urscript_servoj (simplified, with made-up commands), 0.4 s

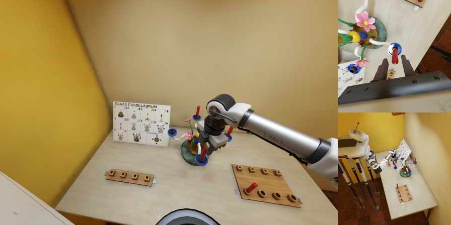R joints 72 106 -74 133 -69 89 -73, 578 -8 1064, 3 0 -100, -69 -72 -2, 36. Torso joints 681. Base. Camera 250 32 1485, 73 29 -62, 37 -93 0
servoj([1.2542, 1.8568, -1.2924, 2.3134, -1.1994, 1.5585, -1.2781])
rq_move(172)
set_torso([0.681])
set_base([0.000, 0.000, 0.0000])

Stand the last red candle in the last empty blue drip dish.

servoj([1.3995, 1.8056, -1.2568, 2.2507, -1.2123, 1.6377, -1.4746])
rq_move(151)
set_base([0.000, 0.000, -0.0001])
